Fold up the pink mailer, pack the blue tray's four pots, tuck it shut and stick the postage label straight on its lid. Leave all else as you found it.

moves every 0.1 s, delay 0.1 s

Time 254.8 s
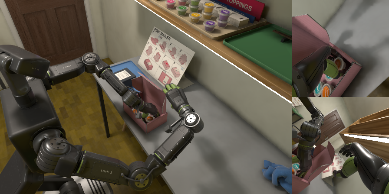C543 R529682444490562578453428551068t515505624i521588625m504588625r487589622l473590609e496698354 L508738455499600502403500474039t515481624i521429625m504426625r488429622l473431609e429668496

Li500481500m500490500r500488500l500482500
Lt500506500i500484499r500489500
Li500492499m500498500
Lr500498500
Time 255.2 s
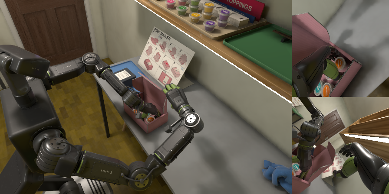C543 R529682444490562578453428551068t515505624i521588625m504588625r487589622l473590609e496698354 L508738455499600502403500474063t515491624i521410625m504416625r487416622l473414610e429668496

Li500499500
Li500502500
Li500503500
Li500504501
Li500504501
Li500504501
Li500503500
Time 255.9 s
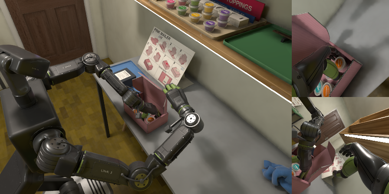C543 R529682444490562578453428551068t515505624i521588625m504588625r487589622l473590609e496698354 L508738455499600502403500474061t515491624i521414625m504416625r487415622l473413610e429668496

hold
L498498500
hold
hold
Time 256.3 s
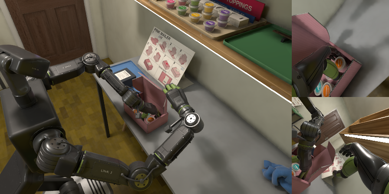C543 R529682444490562578453428551068t515505624i521588625m504588625r487589622l473590609e496698354 L508737455499600502403500474060t515491624i521416625m504416625r487415622l473413610e429668496

hold
R502499499 L498489501
R504499499500499500500 L498477501
R502499501 L496467501
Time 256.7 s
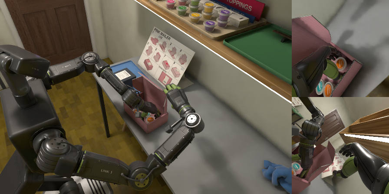C543 R531682443489562578453428551068t515505624i521588625m504588625r487589622l473590609e496697354 L508733455499600502403500474060t515491624i521416625m504415625r487415622l473413610e428665497

R500500504 L491463504501501499500t500504500i500496500m500496500r500496500l500498500
R498500506 L482463514501507492500e477480525
R498500506 L474467525502513486500l500498500e459484541
R497500506 L468471533502515483500l500498499e447493546
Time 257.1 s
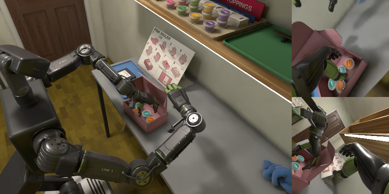C543 R531683445489562578453428551068t515505624i521588625m504588625r487589622l473590609e496697356 L503719459508600504402508481067t515494624i521412625m504412625r487412622l473411609e423659503

R497500506 L466474535502516482500e439500544
R498500505 L466475534502516482500
R499501505 L466475534502516483500l499497499
R499501505 L467475534502516483500
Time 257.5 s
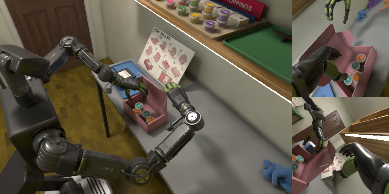C543 R531683447489562578453428551068t515505624i521588625m504588625r487589622l473590609e496697357 L489707474535594502407535505068t515495624i521412625m504412625r487411622l473413610e396658522

R498500505 L467475535502517482500
R498500505 L469476535502517482500
R499500504 L474475536502517482500
R499500504 L490473536502518481500
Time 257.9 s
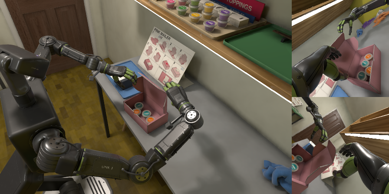C543 R530684450489562578453428551068t515505624i521588625m504588625r487589622l473590609e496697360 L475695490562578491427561532068t515495624i521412625m504412625r487411622l473412610e359659529

R499501504 L506471536502518479500e500475496
R500501504 L521475530503516482500e523490499
R500501504 L530484520502514486500e537501501
R499500504 L534494505501508491500e541504500
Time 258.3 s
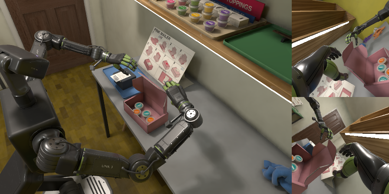C543 R530685452489562578453428551068t515505624i521588625m504588625r487589622l473590609e496697361 L481685502576561478453575547068t515495624i521412625m504412625r487411622l473412610e361653528

R499500503 L531503494
R498500501 L518503492
L505500496
R498498499
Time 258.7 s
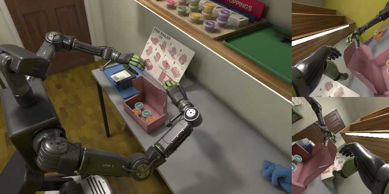C543 R530685454489562578453428551068t515505624i521588625m504588625r487589622l473590609e496697362 L491685501578558475459577550068t515495624i521412625m504412625r487411622l473412610e374654527

hold
hold
L500499499
L500498498
L501498497
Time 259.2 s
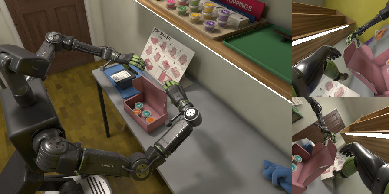C543 R530685454489562578453428551068t515505624i521588625m504588625r487589622l473590609e496697362 L491685501578557475459577550068t515495624i521412625m504412625r487411622l473412610e375654527

hold
L499499499
hold
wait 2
L500499500e503503500
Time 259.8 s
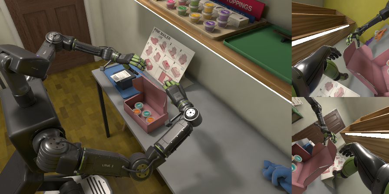C543 R530685454489562578453428551068t515505624i521588625m504588625r487589622l473590609e496697362 L492685501578557475459577550068t515495624i521412625m504412625r487411622l473412610e375654527

L500500501e500507501
hold
R499498499
hold
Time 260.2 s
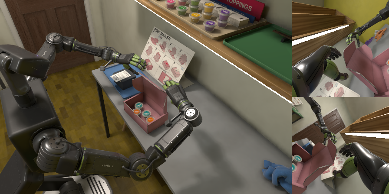C543 R530685454489562578453428551068t515505624i521588625m504588625r487589622l473590609e496697362 L492685501578558475459577550068t515495624i521412625m504412625r487411622l473412610e375656528

hold
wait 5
R498499498 L498498499 B501498502
R496499496500501500500 L498498498500501500500 B502496504
R496499494500502500500 L498499497500502500500 B504494507
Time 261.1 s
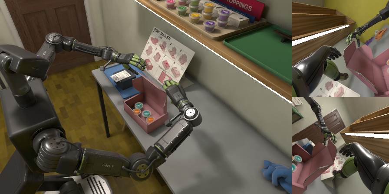C543 R530685454489562578453428551068t515505624i521588625m504588625r487589622l473590609e496697362 L491685502578557475459577549068t515495624i521412625m504412625r487411622l473412610e374656527

R496500493500502500500 L498499496500502500500 B505492509
R494499493501502500500 L498500496500502500500 B506490511
R492499492501502500500e498506486 L497499495500502500500 B507489512
R492499492500503500500 L497499495500503500500 B507488513
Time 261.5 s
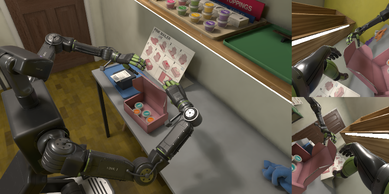C543 R530685454489562578453428551068t515505624i521588625m504588625r487589622l473590609e501701357 L492685501578557475459577549068t515495624i521412625m504412625r487411622l473412610e375656525

R492499492500503500500 L497499496500503500500 B507488514
R491498492500502500500 L496499496500503500500 B508487514
R491498492500502500500 L496498496500503500500 B508488513
R493499493500502500500 L498499497 B506489512
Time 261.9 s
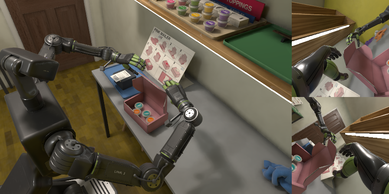C543 R530685454489562577453428551068t515505624i521588625m504588625r487589622l473590609e506703354 L491685501578557475460577549068t515495624i521412625m504412625r487411622l473412610e375655522

R493499494500502500500 L497499497500502500500 B505490511
R493498495501502500500 L496498497500502500500 B505492509
R495499496 L497498498 B504494506
R497500498 L498500499500501500500 B502496504
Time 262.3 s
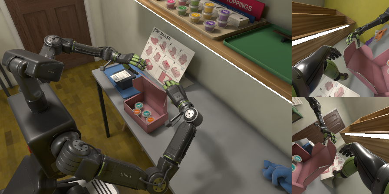C543 R530685453489562578453428551068t515505624i521588625m504588625r487589622l473590609e512705351 L492685501578558475459577549068t515495624i521412625m504412625r487411622l473412610e375655519

hold
R498498499
hold
hold
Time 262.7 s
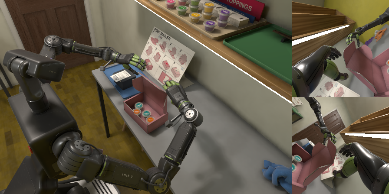C543 R530685453489562578452428550068t515505624i521588625m504588625r487589622l473590609e512705351 L491685501578557475459577549068t515495624i521412625m504412625r487411622l473412610e375655518

hold
hold
hold
R493507502505502504500 L499507493496501497500
R486515504510504508500 L498516488492501493500
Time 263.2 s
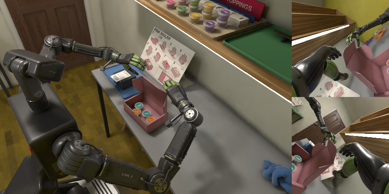C543 R529686454488559580455425549068t515505624i521588625m504588625r487589622l473590609e511707350 L492686500579555473461579548068t515495624i521412625m504412625r487411622l473412610e376657519

R484518504511505510500 L498520487490501490500
R485517504512505510500 L498517488489500489500
R487516502516504510500 L497514489488500488500
R489514499518503510500 L497511490488502487500
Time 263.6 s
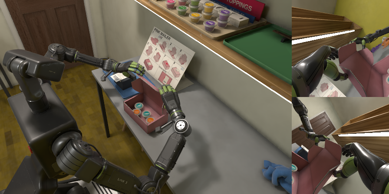C543 R523693456487540591470411535068t514505624i521588625m504588625r487589622l473590609e499723350 L491693495586537465475591534068t514495624i521412625m504412625r487411622l473412610e376671520

R492511499514497509500 L499508493490507490500
R494508501509489507500t503501501 L501505495492512494500
R495506502506483504500t504501501 L500505494497517497500t502499500
R494505500503480500500t505502501 L497505492502520498500t503499500e530497496
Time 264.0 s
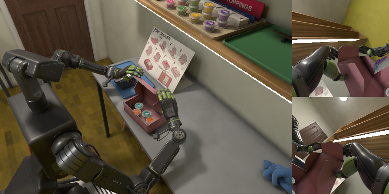C543 R520696456475525594478404519069t512504624i521588625m504588625r487589622l473590609e492729355 L490695493584523451488596526069t513495624i521412625m504412625r487411622l473412610e381677519

R491505499501479496500t505502501 L495505491506521499500
R489504497499477493500 L495504490508522499500t503498501
R489504496498476491500t503504500 L495504489508523500500t503497501
R490504496499477491500t500504500i500497500m500499500r500494500l500495500 L495504490508522500500i501501500
